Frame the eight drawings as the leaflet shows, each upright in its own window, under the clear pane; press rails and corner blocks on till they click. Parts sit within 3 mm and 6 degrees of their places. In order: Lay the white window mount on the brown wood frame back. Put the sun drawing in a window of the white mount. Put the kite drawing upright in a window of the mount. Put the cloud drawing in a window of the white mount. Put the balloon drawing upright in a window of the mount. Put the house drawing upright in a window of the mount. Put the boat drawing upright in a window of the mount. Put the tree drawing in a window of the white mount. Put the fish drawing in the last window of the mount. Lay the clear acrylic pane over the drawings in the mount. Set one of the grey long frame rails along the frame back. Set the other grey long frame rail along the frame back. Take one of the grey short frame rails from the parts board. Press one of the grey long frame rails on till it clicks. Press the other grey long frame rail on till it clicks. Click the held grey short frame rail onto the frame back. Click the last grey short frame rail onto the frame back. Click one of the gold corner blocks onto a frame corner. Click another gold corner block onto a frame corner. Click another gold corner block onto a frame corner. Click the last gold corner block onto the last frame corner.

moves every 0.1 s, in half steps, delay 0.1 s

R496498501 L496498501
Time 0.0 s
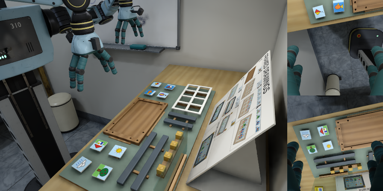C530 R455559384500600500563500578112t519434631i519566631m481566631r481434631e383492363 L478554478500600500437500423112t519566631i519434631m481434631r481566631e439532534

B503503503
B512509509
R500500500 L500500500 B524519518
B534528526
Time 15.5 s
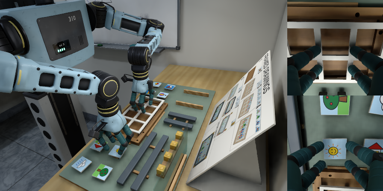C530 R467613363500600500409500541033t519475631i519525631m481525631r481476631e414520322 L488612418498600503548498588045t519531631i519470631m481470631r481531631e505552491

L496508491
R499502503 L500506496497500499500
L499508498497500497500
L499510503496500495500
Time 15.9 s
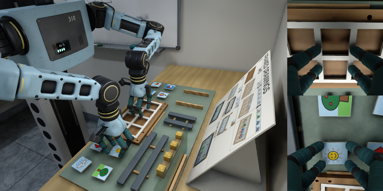C530 R467615363500600500409500541033t519475631i519525631m481525631r481475631e414522322 L486614416498600503548499588045t519531631i519470631m481470631r481531631e505553488

Rr500499500 L499510503496500495500
L497508503497500497500
Ri500501500m500501500 L499504503
hold
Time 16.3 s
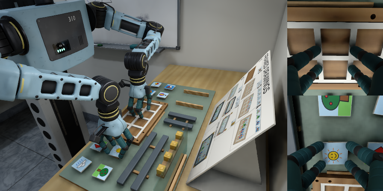C530 R467615363500600500409500541033t519475631i519525631m481525631r481475631e414522322 L486616416500600500548500588045t519531631i519470631m481470631r481531631e505554489

hold
Rt500505500i500495500m500495500r500505500 Lt500489498i500516496m500516496r500483496
L499498503t500495499i500508498m500508498r500492498
Rt500506500i500495500m500495500r500505500 Lt500502500i500498500m500498500r500501500
Rt500506500i500495500m500495500r500505500 L499494503t500505500i500495500m500495500r500505500
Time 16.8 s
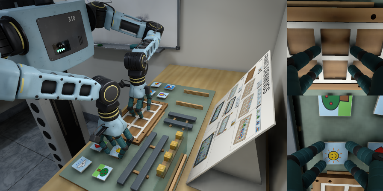C530 R467615363500600500409500541029t519478631i519523631m481523631r481477631e414522322 L486616416500600500548500588045t519531631i519470631m481470631r481531631e505554490

Rt500506500i500495500m500495500r500505500 L500486500t500506500i500494500m500494500r500506500
Rt500503499i500496499m500496499r500503499 L500478504t500504500r500505500
Rt500506497i500491497m500491497r500509497 L508470527t500501500i500498500m500498500r500502500
Rt500510496i500485495m500485495r500514495 L516466559500498500500
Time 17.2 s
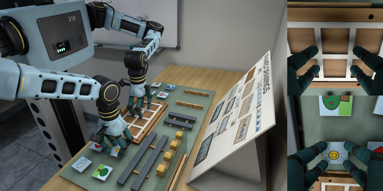C530 R467615363500600500409500541026t519480632i519522632m481522632r481480632e414522322 L486614416500600500548500588055t519536631i519465631m481465631r481535631e505553490

R498496501t500511496i500483494m500483494r500516494 L529468597
R501486506 L538472626500496500500e489458633
R512476530 L545478645e473450651
R528470562500502500500 L545480651500496500500
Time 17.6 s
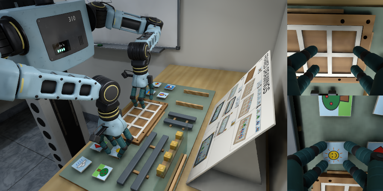C530 R467615363500600500409500541026t519480631i519522631m481521632r481480631e414522322 L490609428500600500547500588055t519536631i519464631m481464631r481536631e505549503

R548472599 L547484655
R564478625500504500500 L547488655503496501500
R572484643500504500500 L547494655503496501500
R575488648499506498500e611508598 L545496651503496501500
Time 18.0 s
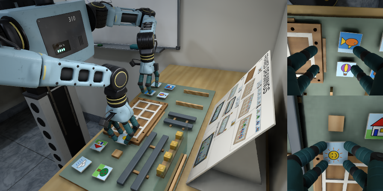C530 R473610375500600500409500542026t519480631i519522631m481521632r481480631e424521328 L498607452500600499545501589055t519536631i519464631m481464631r481536631e496540529

R575492653501506497500 L538504630502496499500
R575494653501506497500 L528508604
R574500651 L517508565
R572504647502506499500
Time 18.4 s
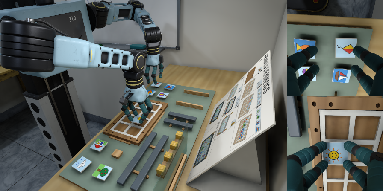C530 R486609399499600499411500545026t519480631i519522631m481521632r481480631e442524345 L504607474500600499544501590055t519536631i519464631m481464631r481536631e481531544

R563510627
R549514603503504497500
R529512564 L497500499
R512506532
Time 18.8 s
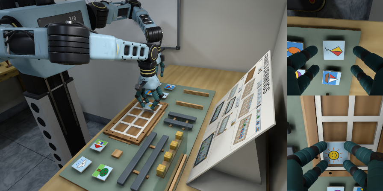C530 R497610421498600499412499547026t519480631i519522631m481521632r481480631e452529365 L506608479500600500543500590055t519536631i519464631m481464631r481536631e479530546

hold
hold
hold
hold
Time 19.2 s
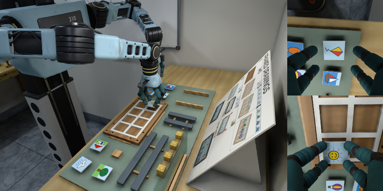C530 R498611425500600500412500548026t519480631i519522631m481521632r481480631e452531369 L506608478500600500543500590055t519536631i519464631m481464631r481536631e479530546

hold
hold
R498500496 L497498497
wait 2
L497498499
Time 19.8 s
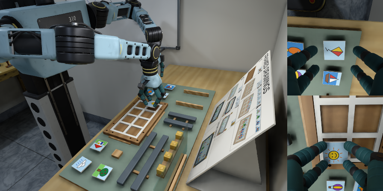C530 R499611425500600500412500548026t519480631i519522631m481521632r481480631e452531369 L506608478500600500543500590055t519536631i519464631m481464631r481536631e479530546

R497498499
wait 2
R497512499508500503500 L497502499t500489500i500511500m500511500r500489500
R499522498513500505500 L497508499t500496500i500505500m500505500r500495500
R500522496513500505500 L497512499t500497500
R501514493 L497512499t500496500i500505500m500505500r500495500
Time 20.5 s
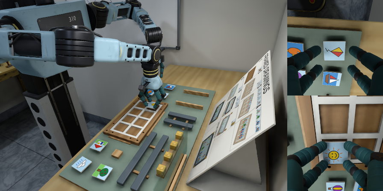C530 R499613425498600504412497547026t519480631i519522631m481521632r481480631e452532368 L506609478500600500543500590043t519530631i519470631m481470631r481530631e479530546

R497508495497500497500 L497512499i500506499m500506499r500494499
R496506500487500495500 L497512499i500504500m500504500r500496500
R495504504487500495500 L497512499t500497499i500504499m500505499r500495499
L496512500t500494499i500510498m500510498r500490498
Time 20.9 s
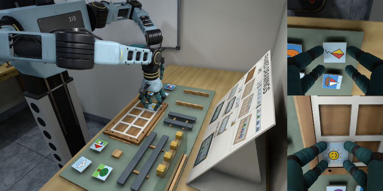C530 R499615424499600503412498547026t519480631i519522631m481521632r481480631e452533368 L506611478500600500543500590035t519526631i519475631m481475631r481526631e480531546

R498500501 L496512500t500498500i500502500m500502500r500497500
L497514499t500501501i500498501m500497501r500503501
L497516499t500503501
L497516499500498500500
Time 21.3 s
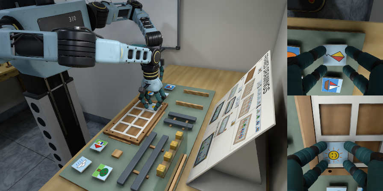C530 R499615425500600500412500548026t519480631i519522631m481521632r481480631e452533370 L506613478500600500543500590030t519524631i519477631m481477631r481523631e480531545

L497512499
Li500499500
hold
hold
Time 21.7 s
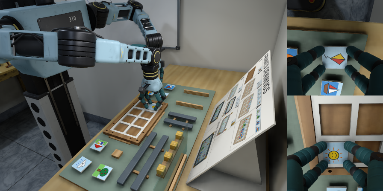C530 R499615425500600500412500548026t519480631i519522631m481521632r481480631e452533370 L505615478500600500542500591033t519525631i519476631m481475631r481525631e481532545

R497500499t500510497i500485495m500485495r500514495 Lt500495500i500504500m500505500r500495500
Rt500504498i500492497m500492497r500507497
Rt500498499i500501499m500501499r500498499 Lt500495500i500504500m500505500r500495500
R497496499t500495500i500504500m500504500r500495500 Lt500495500i500505500m500505500r500495500
R497486499t500495500r500495500 Lt500497500i500499500m500501500r500495500
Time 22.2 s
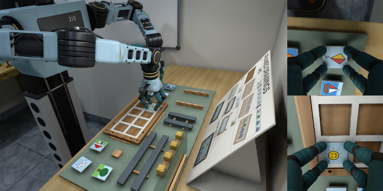C530 R499615425500600500412500548027t519479631i519521631m481521631r481479631e452533370 L505615478500600500543500591026t519521631i519479631m481479631r481521631e481532545

R494474496 Lt500498499i500502499m500503499r500497499
R478468475t500499500r500499500 Lt500494498i500508498m500509497r500492497
R457466449500502500500 Lt500491497i500514496m500515495r500487495
R431470417 L497494499t500489496i500516494m500517494r500484494
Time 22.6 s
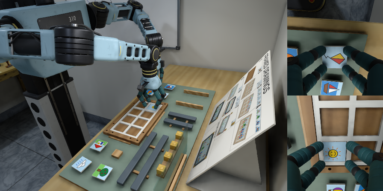C530 R497612423500600500412500548034t519475631i519525631m481525631r481475631e452531368 L506615478500600500543500591026t519520631i519478631m481478631r481520631e481532545

R414476394500504500500 L497486495500504500500
R401480380499504503500e436458380 L492476468500516500500
R394484375499504503500e421458380 L484470437500534500500i500516495
R391486374499504503500e407460384 L477472396500562500500
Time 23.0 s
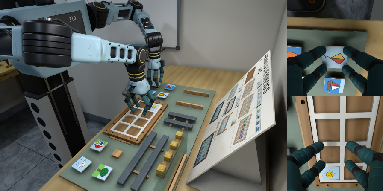C530 R484608407501600500413501549034t519475631i519525631m481525631r481475631e445524350 L505613476500600500546500589026t519520631i519478631m481478631r481520631e481532545

R390490372499506503500 L470478368500588500500
R392490371 L468484350500608500500e596546383
R392492371499506503500 L466488344500616500500e591544363
R391494374 L465492342499620498500e581536350
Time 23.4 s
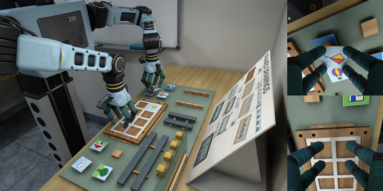C530 R468606386501600500414501552034t519475631i519525631m481525631r481475631e429519332 L501610455499600500582500557025t519520631i519478631m481478631r481520631e493539533

R392496376499506503500e335512424 L463494343499620498500
R390498377e318534439 L463498343497620499500
R393502378499506503500e304548456 L465504347497616499500
R407508393e325552479 L469510367497598499500
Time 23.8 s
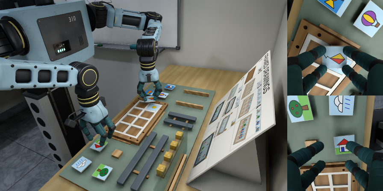C530 R451605366501600500416501554034t519475631i519525631m481525631r481475631e403519319 L496609430500600501600500493025t519520631i519478631m481478631r481520631e505544508

R423514414499504503500e362544497 L474516395497576499500
R451512446e416530504 L484512437497546499500
L493508470
hold
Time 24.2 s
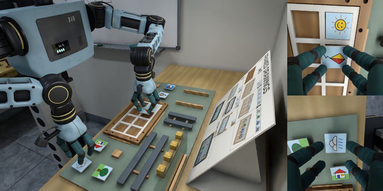C530 R440607352501600501417500556034t519475631i519525631m481525631r481475631e378527316 L492611413500600501589500454025t519520631i519478631m481478631r481520631e507546488

hold
hold
hold
hold
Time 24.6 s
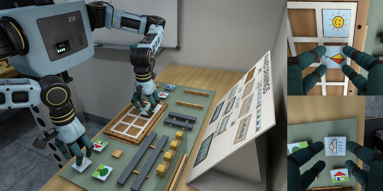C530 R439607352500600500417500556034t519475631i519525631m481525631r481475631e376527317 L492611413500600500588500452025t519520631i519478631m481478631r481520631e507547487

hold
R500498504 L502500504
hold
hold
hold
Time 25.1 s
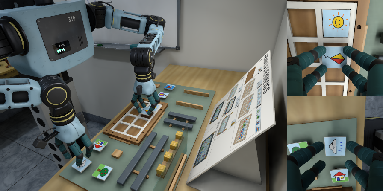C530 R439607352500600500417500556034t519475631i519525631m481525631r481475631e376527317 L492611413500600500588500453025t519520631i519478631m481478631r481520631e507547487

R499500503
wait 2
R499522503 L501512502508500503500
R499540503500498500500 L501522502515500504500
R498546501 L501522497515500504500
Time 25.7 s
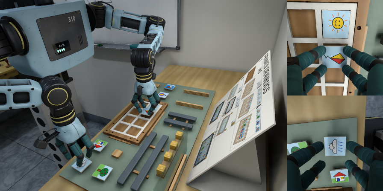C530 R439609352500600500417500556034t519475631i519525631m481525631r481475631e377527316 L492612413500600502588501453025t519520631i519478631m481478631r481520631e507547487

R498536501 L502514495
L501508497495502498500
R497508503 L499506503487500495500
L499504507485500496500
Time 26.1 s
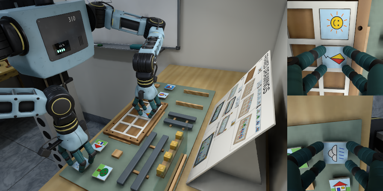C530 R439615352500600500416500555034t519475631i519525631m481525631r481475631e379529316 L493615412498600505588504452025t519520631i519478631m481478631r481520631e507548483

L498502505
hold
hold
hold
hold
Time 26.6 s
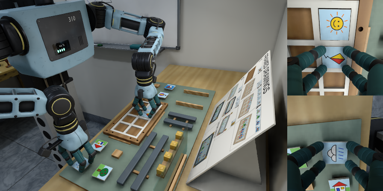C530 R439615352500600500416500555034t519475631i519525631m481525631r481475631e379529316 L493616412500600500588500453025t519520631i519478631m481478631r481520631e507548487

Rt500504500i500494500m500494500r500505500 L499500503t500491497i500515495m500515495r500487495
L499502503t500497499i500508498m500508498r500494498
Rt500504500i500494499m500494499r500505500 Lt500503500i500500499m500500499r500502500
Ri500494500m500494500r500499500 L499498503t500505500i500497500m500497500r500505500
R501500502t500499500i500497500m500499500r500499500 L499488503t500506500i500496500m500496500r500506500
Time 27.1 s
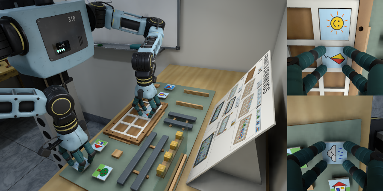C530 R439615352500600500416500555026t519478631i519520631m481521631r481478631e379529316 L493616412500600500588500452026t519520631i519478631m481478631r481520631e507548487

Rt500504499i500494498m500494498r500506498 L503474505r500506500
Rt500508498i500489496m500489496r500513497 L513462527t500502500i500499500m500498500r500503500
Rt500511497i500485494m500484494r500517495 L529458557t500499500r500501500
R498492501 L548460595t500499500r500499500
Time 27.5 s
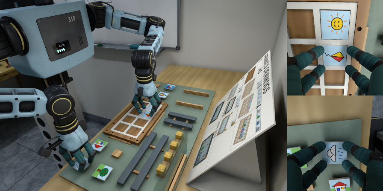C530 R439615352500600500416500555026t519478631i519520631m481520631r481478631e379529316 L493613413500600500588500453035t519526631i519475631m481475631r481526631e507547488

R501484506i500484494 L563468623500502500500
R520474524 L573476640
R542470549 L576484646
R573474577498496501500 L566498628
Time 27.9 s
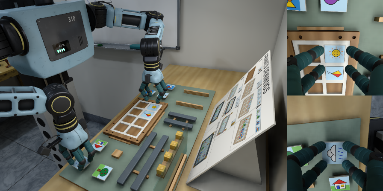C530 R440613353500600500417500555026t519478631i519520631m481520631r481478631e379529316 L502607430500600499588499452034t519525631i519475631m481475631r481525631e506542506

R592480599500494500500e657486516 L552508604
R604486611500494500500e671492531 L533510566
R609488617502494499500e668492548
R610492619501494497500
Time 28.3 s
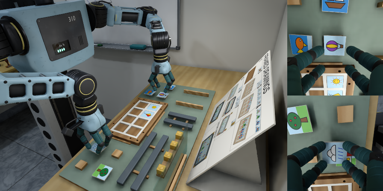C530 R453610366499600499415500553026t519478631i519520631m481520631r481478631e401527318 L511607448500600499588500452034t519525631i519475631m481475631r481525631e500539523

R610494619501494497500 L499500503
R609500622501494497500
R607504618501494497500
R592510603501494497500
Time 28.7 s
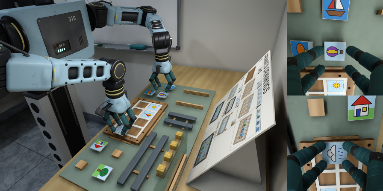C530 R471609385499600499414500550026t519478631i519520631m481520631r481478631e427528329 L512608449500600500588500452034t519525631i519475631m481475631r481525631e499539524

R573514581
R543512551
R522508523
hold
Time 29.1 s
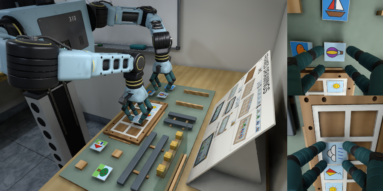C530 R484611400499600499412499548026t519478631i519520631m481520631r481478631e440531343 L512608450500600500588500452034t519525631i519475631m481475631r481525631e499539524

hold
hold
hold
hold
hold
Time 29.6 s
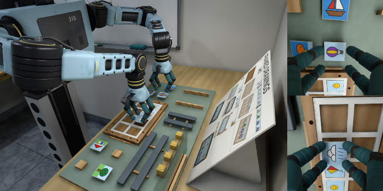C530 R485611401500600499412500548026t519478631i519520631m481520631r481478631e441532344 L512608450500600500588500452034t519525631i519475631m481475631r481525631e499539524

R497500497 L497498497
hold
L497498497
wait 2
R496512500510500502500 L495520498500504500500
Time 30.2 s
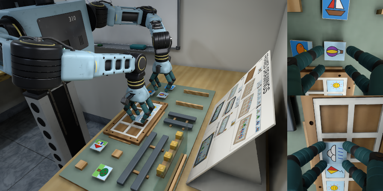C530 R485611400500600499412500548026t519478631i519520631m481520631r481478631e440532343 L512608449500600500588500452034t519525631i519475631m481475631r481525631e499539524

R496522500517500503500 L495540498
R497522495515500504500 L495546498502504499500
R498514492 L496536500
R500508496497500497500 L497520499
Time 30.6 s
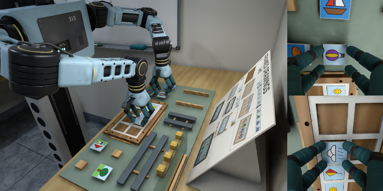C530 R485614400498600506412495548026t519478631i519520631m481520631r481478631e439534342 L512613449500600500587500450034t519525631i519475631m481475631r481525631e500540523

R496506502487500495500
L498502501
R496502502490500498500
hold
